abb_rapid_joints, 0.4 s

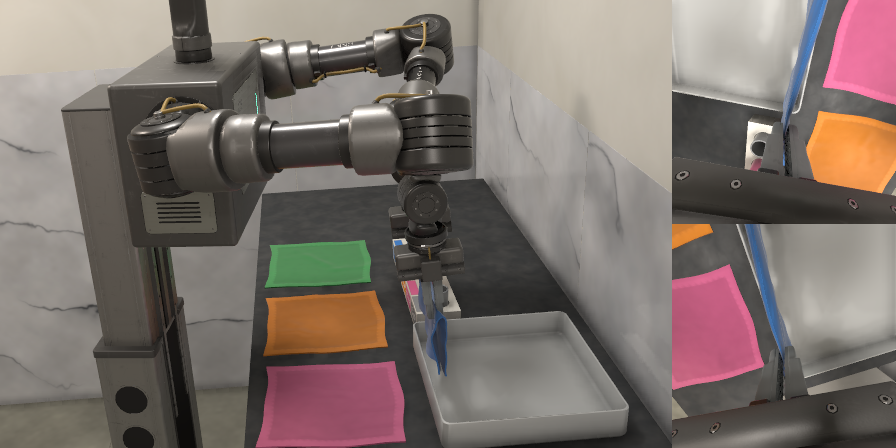R joints 98 15 -113 117 -68 -8 95, 448 -111 188, 9 1 -100, 99 8 9, 5. L joints 99 6 -113 114 -68 -5 111, 435 63 189, 9 1 -100, -99 -8 -9, 5. Torso joints 837. Base. Camera 415 -1339 855, -10 92 -38, 100 8 -5
T_ROB_R: MoveAbsJ [97.9,14.7,-113.0,116.6,-68.2,-7.6,95.3], vmax, fine, tool0;
T_ROB_R: g_MoveTo 4.6;
T_ROB_L: MoveAbsJ [98.8,5.7,-113.1,113.8,-68.4,-5.3,110.7], vmax, fine, tool0;
T_ROB_L: g_MoveTo 4.6;
Set_torso [836.8];
Set_base [0.0,0.0,0.0];

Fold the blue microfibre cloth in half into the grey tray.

T_ROB_R: MoveAbsJ [99.0,17.1,-115.0,105.8,-64.7,-6.9,81.1], vmax, fine, tool0;
T_ROB_R: g_MoveTo 6.0;
T_ROB_L: MoveAbsJ [99.6,2.9,-114.8,100.7,-66.8,-3.7,102.8], vmax, fine, tool0;
T_ROB_L: g_MoveTo 6.2;
Set_base [0.1,0.0,0.0];
